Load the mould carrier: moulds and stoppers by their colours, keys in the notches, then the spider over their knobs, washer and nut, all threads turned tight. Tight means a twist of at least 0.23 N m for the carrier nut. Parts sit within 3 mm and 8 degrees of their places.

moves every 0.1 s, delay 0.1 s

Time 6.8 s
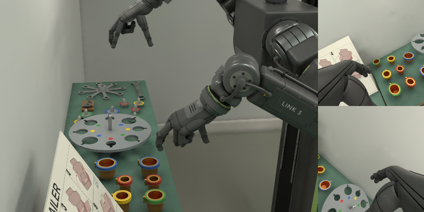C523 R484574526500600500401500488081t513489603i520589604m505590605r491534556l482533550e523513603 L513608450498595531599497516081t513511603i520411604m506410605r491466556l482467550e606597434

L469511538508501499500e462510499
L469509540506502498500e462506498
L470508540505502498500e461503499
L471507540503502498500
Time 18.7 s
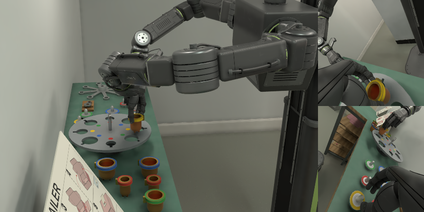C523 R483648625500600500478500402024t513521604i520558605m505558605r492534555l483533550e546572679 L486632538500600500457500410037t513489604i520439605m505439605r491465547l482465543e522571462

L502501515500515500500
L502501507500508501500
hold
hold
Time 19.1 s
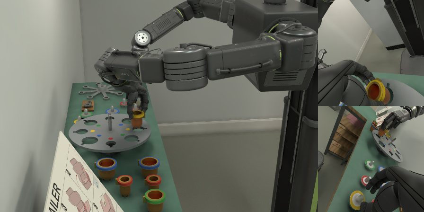C523 R483647625500600500478500402024t513521604i520558605m505558605r492534555l483533550e546572679 L486632544500600500441500419037t513489604i520439605m505439605r491465547l482465543e517573472

L501499499
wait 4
L501499498i499507499m501508497r500499499
hold
hold
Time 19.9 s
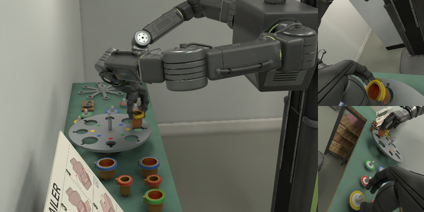C523 R483647625500600500478500402024t513521604i520558605m505558605r492534555l483533550e546572679 L486632544499600500441500419037t513489604i520439605m505439605r491464547l482465543e517573472

hold
R503505499 L503501501500499499500
R504511498t500502500i500498500m500498500 L505503503t500486498
R503516498t500503500i500499500m500499500e492499497 L505509503t500487499i499506499m500507498
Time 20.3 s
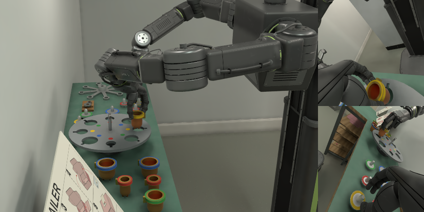C523 R484649625500600500478500402024t513521604i520557605m505558605r492534555l483533550e546573679 L486633544500600500441500419037t513489604i520439606m506439605r491464547l482465543e517573472

R502516499t500507499i500497500m500497500r500500498l500500498 L503515501t500488499
R501514499t500503500i500497500m500496500r500500501l499500500 L501520500i499505499
R501511500t500503500i500496500m500496500r500500501l500500501 L501520499m499506498
Ri500496500m500496500l500500501 L502517499t501488498
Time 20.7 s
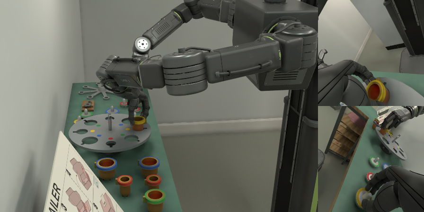C523 R484654624500600500478500402015t513526604i520554605m505554605r492533555l482533549e543573678 L487639544501600500442500419038t512489605i519439606m506439605r491464547l482465543e517576472

Rt500503500i500496500m500496500 L502513499t501491499i500504499m500505498
Ri500496500m500496500 L501507500500499501500t500497500i500501500m501502500e499503503
Rt500503500i500496500m500495500 Lt500501500i500499500m501499500e499499502
R501500499t500503500i500495500m500501500 L501500499t500501500m500499500
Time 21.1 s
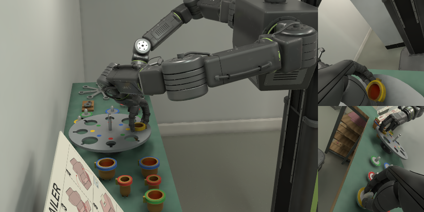C523 R484655624500600500478500402008t513529604i520549605m505550605r492534556l482533550e543573678 L487643544500600500442500419039t513490605i520439606m506438605r491464547l482465543e517579473

Rt500500501i500495500 L501500499t500501500i500498500m500498500
Rt500501500i500499500m500498500 Lt500502500i500497500m500497500
Rt500506498i499498499m500495499r500500498l500500499 Lt500503500i500495500m500496500
Rt501510496i499497498m500494498l501500498 Li500495500
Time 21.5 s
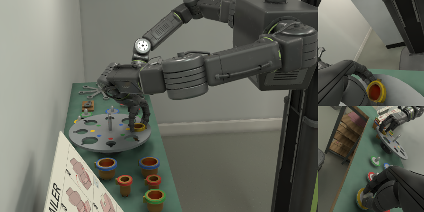C523 R484655624500600500478500402007t513529605i520547606m505549605r492534556l482533550e542573678 L487643544500600500442500418043t513492605i520437605m506436605r491464547l482465543e517578473

R501499500r500500497 L501499499i500493500m500496500r500500501l500500501
R501494500t501510497i499495498m499494498l501501498 L501494499t500499500i500491500m500496500r500501503l500500502
R501487498r500500498l501500498 L501488498l500501502
R502474494r500500498l500500498 L503484495500498500500t500498500i500499500r500502505l501502505
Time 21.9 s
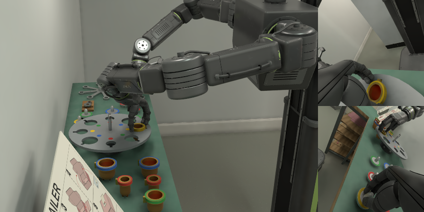C523 R484654625500600500478500402004t513530604i520547605m505548605r492534553l483533547e543573678 L487642544500600500442500418052t512494605i520428605m506431605r491465549l482465544e517578473

R502463487 L504485488500495500500t500497500i500503500m499501500r500501506l501502505
R502458474r500500498l500500498 L505490476501490500500i500501500e511491476
R502460461 L507495465501485500500t500492500i500503500m500505500r500500501l500499500
R503471448t500509497r500500498l500501498 L509498456500481500500t500500499i501500500m500501500r500500501l500500501
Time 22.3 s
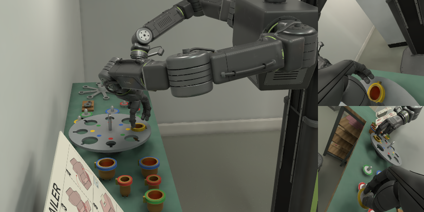C523 R484642619500600500478500402004t513530604i520546605m505547605r492533551l482533545e545571679 L488638539500600500449500414048t513491605i519429605m505431605r491466555l482468549e519575468

R503482441 L509499451500478500500t500496500i500503500m500502500r501500500l500499500
R504492438e462490479 L510499449500477500500t500503500i500501500m500498500r500500501l500500501e535493456
R504497437i499496499r500501499l500501499e457488472 L510500448500477499500i500501500m500498500
R504499437 L511500448500477499500
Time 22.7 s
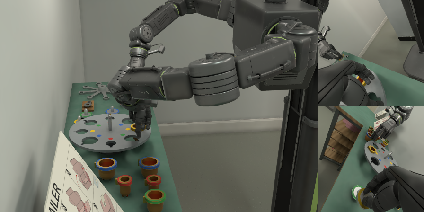C523 R485636598500600500478500402004t513530604i520546605m505548606r492533549l482534544e536568674 L491637522500600500474500403044t513489605i520431605m505433605r492466555l482467550e530573452

R504499436 L510500448500477500500
R504499436 L510499449500477500500
R504499436r500501499 L510499449500477500500e545496473
R504500437 L510500449500477500500e543496478
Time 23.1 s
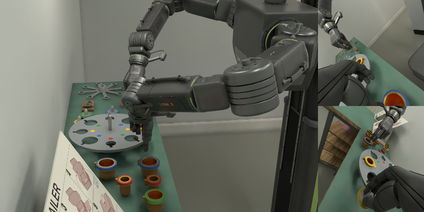C523 R486636575500600501478501402004t513530604i520546605m505548606r492534548l482535543e520563662 L494637503500600500503500400047t512490605i520431605m505431605r492466555l482467550e546572438

R503500438 L510500449500477500500
R503500441 L510500452499479499500
R503499447 L509500457499481499500
R503500460r499501499 L507504468499485500500
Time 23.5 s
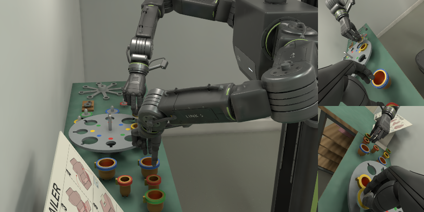C523 R487636553500600501478501402004t513530604i520546605m505548606r492535547l482535543e507561644 L497638485500600500530500405047t512490605i520431605m505431605r492466555l482467550e563571430

R502500474e490500476 L505507479500490500500
R501500488 L503506490500495500500
R500500496
hold
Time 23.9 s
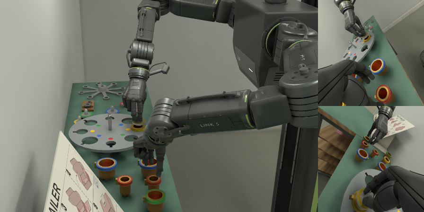C523 R487636544500600500478500402004t513530604i520546605m505548606r491536547l482535543e503561634 L499640477500600501541500409047t512490605i520431605m505431605r492466555l482467550e570572428

hold
hold
R501499501
hold
R501499503 L500499503
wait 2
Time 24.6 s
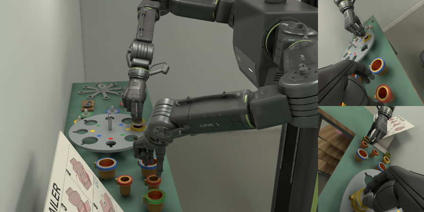C523 R487636544500600500478500402004t513530604i520546605m505548606r491536547l482535543e503561634 L499640477500600500541500409047t512490605i520431605m505431605r492466555l482467550e570572428

hold
hold
R500502500t499513495i499494497m500492496 L502506501
R500505499 L503512501
R500508499t500514495i499494498 L503517501
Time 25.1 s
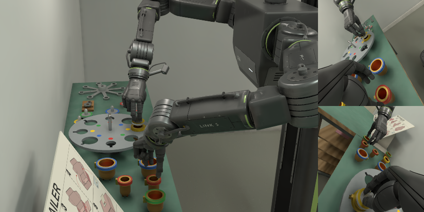C523 R487636544500600500478500402004t513530604i520546605m505547605r491536547l482535543e503562634 L499640478500600500541500409047t512490605i520431605m505431605r492466555l482467550e570572428

R501509500 L502517501t500497500i500503500m500503500
R501509501 L501515501i500501500m500501500
R501509501 L501511501t500492500i500504500m500503500r500500499l500500499
R501508501 L501506501t500499500i500501500m500501500r500501500l501500500
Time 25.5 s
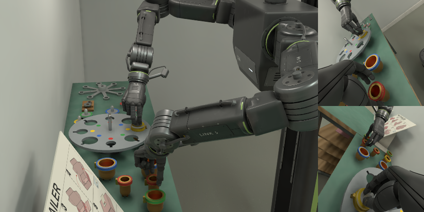C523 R487639544500600500478500402003t512530604i520545605m505547605r491536547l482535543e502563633 L499647478501600500541500409043t513488605i520432605m505433605r492466555l482467550e569574429

Lt500494499i500504499m500504499r500500499
Lt500501500i500501500m500501500r500500501l500500501
hold
Lt500503500
hold
Lt500501500
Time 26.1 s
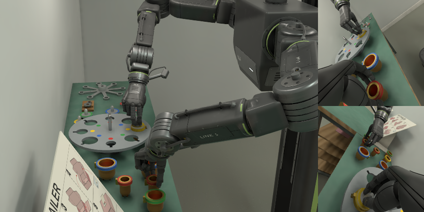C523 R487640544500600500478500402003t512530604i520545605m505547605r491536547l482535543e502564633 L499648478500600500541500409039t512486604i520435605m505435605r492466556l482467550e568574429

hold
L500500500
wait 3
Rt500507498i499498499m500496498 L500499500499499500500t500495500i500505500m500505500
R501505501t499500500i500499500m500499500
R501503501t500499500i500501500m500501500 Lt500495500i500506500m500505500
R501500501 Lt500498500i500501500m500501500
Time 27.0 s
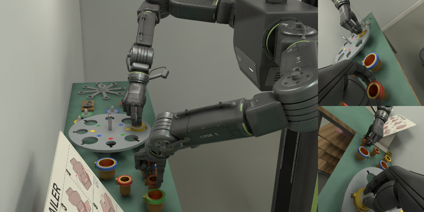C523 R487640544500600500478500402003t512530604i520545605m505547605r491536547l482535543e502564633 L499648478500600500542500409035t513485605i520437606m505437605r492466556l482467550e568574429

R501494501t500499500i500502500m500501500 L500500501t501492499i499503499m500503499r500500498l501500499
R501487501t500498500i500502500m500502500 Lt501485497i499506498m500505498l501500498
R501478502t500493500i500509500m500508500r500500501l500500501 Lt501484496i499507498m500507498r500500497
R501475506t500497500i500505500m500504500r500498502l500499503 Lt501484497i499508499m500508498l501500498
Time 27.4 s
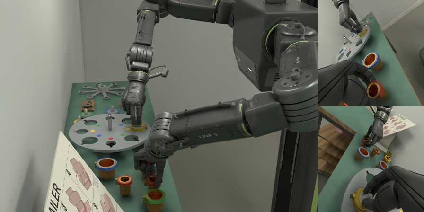C523 R487639544500600500478500402007t512528604i520547605m505549605r491536547l482535543e502563633 L499648477500600500542499409033t513484605i520439605m505438605r492466555l482467550e568574429

R501480516t500494500i500508500m500507500r500498505e508486516 Lt501487497i499507499m500507498r500500498l501500498
R499489529t500497500m500504500r500499503l501498503 L501498501t501490498i500506499m500506498r500500498
R497496545m500503500r500500502l501499503 L501493501r500500498l500500498
R496499557r500500502 L500485502r500500498l500500498
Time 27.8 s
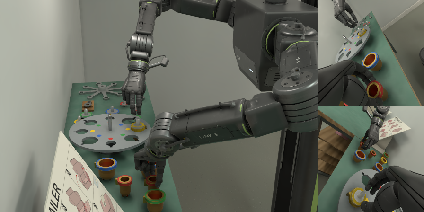C523 R486631548500600500478500402022t512522604i520556605m505557605r491534551l482533546e505558639 L499648477500600500542500409032t513483604i520439605m506438605r492466552l483467547e568574429

R496500564l501499502e532507552 L498472505500497500500r500500498l500500498
R496500567r500500502l500500501e535508548 L495461510500492500500
R496502567r500500502l500500501 L489461517500483500500t501487498i499506499r500499498l500499498
R496504567l500500501 L483467525500475500500t501486497i499507499m499507498
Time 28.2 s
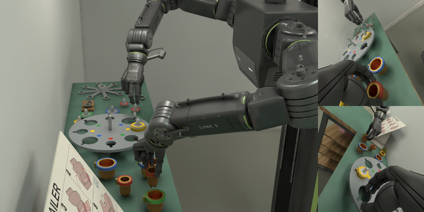C523 R484631570500600499478499402024t512521604i520557605m505558605r491534553l482532549e516561657 L498640479501600500546499411032t513483604i521439605m506438605r492467550l482467545e570572428

R495513565r500500502 L477479532500468501500t501484496e479488506
R495522563 L474489536500464501500i499508498r500499499l500499499e469488509
R495531558 L473496538500463501500t501485497m500508498
R496534552 L473498539500462501500
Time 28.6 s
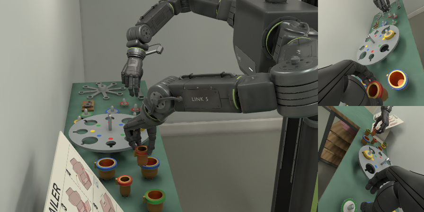C523 R483635593500600499478499402024t512521604i520557605m505558605r491534555l482532550e530566670 L491632489501600499574499433031t513482604i520439605m505438605r492466548l482466543e564568430

R497530540 L473499539501461501500
R499522528 L472499539501461502500r499499499
R500511515 L472499538501461502500
R501504506 L473499538500462502500e443504545
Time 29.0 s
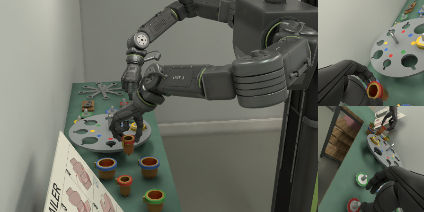C523 R481646609500600499478499402024t512521604i520557605m505558605r491534555l482532550e537572675 L481631503501600499596499474031t512483604i520440605m505439605r492465547l482465543e547568438

L475499536500463501500e447501549
Re498496499 L477500533500467501500e454493550
L483501525500475500500e465490543
L489501516499483500500e477492532
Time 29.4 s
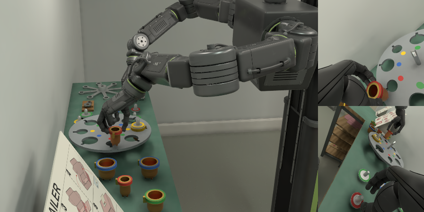C523 R481647610500600500478500402024t512521604i520557605m505558605r491534555l482532550e537572675 L471631516500600500598500518031t512483604i520440605m505439605r491464547l482465543e528568454

L496501508500491500500e488496518
L499500503500496501500e495498508
L501499500
hold
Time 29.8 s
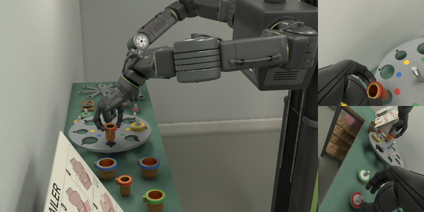C523 R481647610500600500478500402024t512521604i520557605m505558605r491534555l482532550e537571675 L468632520500600500594500534031t512483604i520440605m505439605r491464547l482465543e522565462

hold
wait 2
R501500498 L502499498
hold
R501499498 L502499498
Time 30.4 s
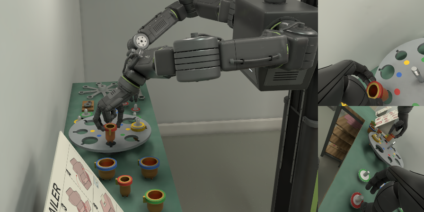C523 R481647610500600500478500402024t512521604i520557605m505558605r491534555l482532550e537571675 L468632520500600500594500534031t512483604i520440605m505439605r491464547l482465543e522565462

hold
hold
hold
R502506499 L501501501
R503513499t501502500i500498500m500498500 L500504501t502486497i498506499m500506498e497497505
